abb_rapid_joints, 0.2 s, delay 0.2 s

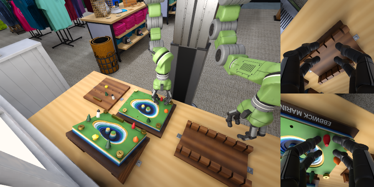R joints -34 -10 41 84 130 132 52, 436 33 67, 15 7 -99, -40 92 0, 23, tips 19 -20 146, 18 19 146, -18 20 147, -18 -20 147. L joints 26 -6 64 56 116 153 -42, 475 391 131, 0 -1 -100, 67 74 -1, 34, tips 18 25 147, 18 -25 147, -18 -24 146, -18 24 146. Torso joints 769. Base. Camera 873 235 622, -55 -44 -71, -54 83 -10
T_ROB_R: MoveAbsJ [-34.0,-10.1,40.8,83.6,129.9,132.1,51.7], vmax, fine, tool0;
T_ROB_R: g_MoveTo 22.8;
T_ROB_R: Set_thumb [18.5,-19.7,146.0];
T_ROB_R: Set_index [18.4,19.1,146.0];
T_ROB_R: Set_middle [-18.4,20.3,146.8];
T_ROB_R: Set_ring [-18.4,-20.3,146.7];
T_ROB_L: MoveAbsJ [26.2,-5.6,63.8,56.3,116.2,152.7,-42.3], vmax, fine, tool0;
T_ROB_L: g_MoveTo 33.5;
T_ROB_L: Set_thumb [18.1,24.6,146.5];
T_ROB_L: Set_index [18.4,-24.9,146.6];
T_ROB_L: Set_middle [-18.4,-24.2,146.2];
T_ROB_L: Set_ring [-18.4,24.2,146.5];
Set_torso [768.6];
Set_base [0.0,0.0,0.0];

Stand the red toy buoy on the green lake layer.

T_ROB_R: MoveAbsJ [-33.9,-10.3,41.4,83.7,129.4,132.9,51.1], vmax, fine, tool0;
T_ROB_R: g_MoveTo 27.4;
T_ROB_R: Set_thumb [18.5,-21.9,146.5];
T_ROB_R: Set_index [18.4,21.6,146.5];
T_ROB_R: Set_middle [-18.4,21.8,146.9];
T_ROB_R: Set_ring [-18.4,-21.8,146.8];
T_ROB_L: g_MoveTo 33.2;
T_ROB_L: Set_thumb [18.5,24.9,146.5];
T_ROB_L: Set_index [18.4,-24.6,146.5];
T_ROB_L: Set_middle [-18.4,-23.8,146.2];
T_ROB_L: Set_ring [-18.4,24.3,146.4];
Set_base [0.1,0.0,0.0];
